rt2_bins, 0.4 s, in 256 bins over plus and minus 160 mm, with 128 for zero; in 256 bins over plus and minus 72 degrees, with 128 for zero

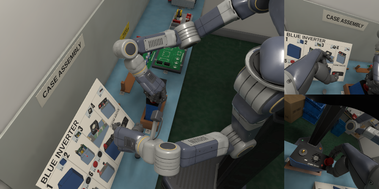R 363 54 201, 1 0 -100, -98 20 -1, 32, tips 14 23 124, 23 70 125, 6 71 125, -10 40 66, -21 39 60. L 406 234 251, 20 -74 -65, -96 -27 0, 32, tips 15 -14 124, 15 -79 126, 6 -44 74, -10 -40 66, -22 -39 60. Base. Camera 253 622 950, 16 -59 -79, -96 -29 2

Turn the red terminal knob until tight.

0 128 128 128 128 128 198 195 129 132 128 128 122 128 128 124 128 128 128 128 128 128 128 128 128 128 128 128 128 169 128 128 128 128 128 128 128 128 128 128 128 128 128 128 128 128 128 128
